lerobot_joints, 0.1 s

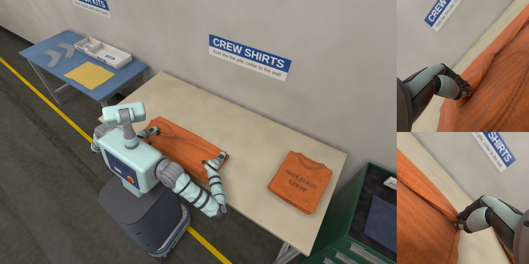R joints 6 59 -25 125 11 -58 82, 463 -299 26, 42 0 -91, 91 -1 42, 0, tips 14 32 105, 17 43 106, 3 41 106. L joints -6 38 -30 141 1 -75 72, 375 200 32, 41 -1 -91, -91 1 -41, 0, tips 13 -32 105, 18 -42 106, 4 -41 106. Torso joints 230. Base. Camera -291 -684 1317, 50 39 -77, 58 -81 -3
{"right_j1.pos": 5.6, "right_j2.pos": 59.3, "right_j3.pos": -25.1, "right_j4.pos": 125.1, "right_j5.pos": 11.0, "right_j6.pos": -57.9, "right_j7.pos": 81.9, "right_grip.pos": 0, "right_thumb_x.pos": 13.8, "right_thumb_y.pos": 31.6, "right_thumb_z.pos": 104.6, "right_index_x.pos": 17.5, "right_index_y.pos": 42.9, "right_index_z.pos": 105.6, "right_middle_x.pos": 3.2, "right_middle_y.pos": 40.6, "right_middle_z.pos": 105.5, "left_j1.pos": -5.6, "left_j2.pos": 37.8, "left_j3.pos": -29.6, "left_j4.pos": 140.9, "left_j5.pos": 0.6, "left_j6.pos": -74.7, "left_j7.pos": 72.4, "left_grip.pos": 0, "left_thumb_x.pos": 13.0, "left_thumb_y.pos": -31.8, "left_thumb_z.pos": 105.3, "left_index_x.pos": 18.5, "left_index_y.pos": -42.2, "left_index_z.pos": 105.6, "left_middle_x.pos": 4.4, "left_middle_y.pos": -40.9, "left_middle_z.pos": 105.9, "t1.pos": 229.5, "forward.pos": 0.0, "left.pos": 0.0, "turn_left.pos": 0.0}

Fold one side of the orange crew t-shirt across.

{"right_j1.pos": 5.1, "right_j2.pos": 59.9, "right_j3.pos": -24.8, "right_j4.pos": 125.9, "right_j5.pos": 12.2, "right_j6.pos": -58.6, "right_j7.pos": 81.9, "right_grip.pos": 1, "right_thumb_x.pos": 17.0, "right_thumb_y.pos": 62.7, "right_thumb_z.pos": 88.1, "right_index_x.pos": 15.7, "right_index_y.pos": 21.9, "right_index_z.pos": 94.4, "right_middle_x.pos": 4.3, "right_middle_y.pos": 30.4, "right_middle_z.pos": 99.1, "left_j1.pos": -6.5, "left_j2.pos": 38.1, "left_j3.pos": -29.4, "left_j4.pos": 141.4, "left_j5.pos": 0.3, "left_j6.pos": -73.9, "left_j7.pos": 72.7, "left_grip.pos": 0, "left_thumb_x.pos": 16.6, "left_thumb_y.pos": -65.6, "left_thumb_z.pos": 87.5, "left_index_x.pos": 14.6, "left_index_y.pos": -19.6, "left_index_z.pos": 93.6, "left_middle_x.pos": 4.1, "left_middle_y.pos": -28.9, "left_middle_z.pos": 98.8, "t1.pos": 229.5, "forward.pos": 0.0, "left.pos": 0.2, "turn_left.pos": 0.0}
